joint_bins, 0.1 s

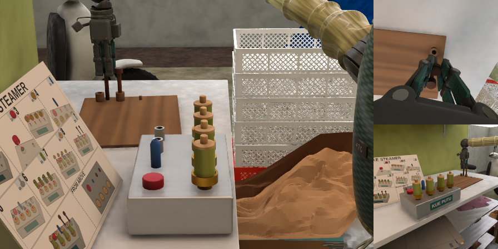R joints 141 69 39 89 -74 -89 30, 697 -635 104, 0 0 -100, -30 -95 0, 20. Torso joints 467. Camera 732 1112 581, -14 -92 -35, -99 16 -2

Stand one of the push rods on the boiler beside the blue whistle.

129 127 131 126 129 124 128 38 128
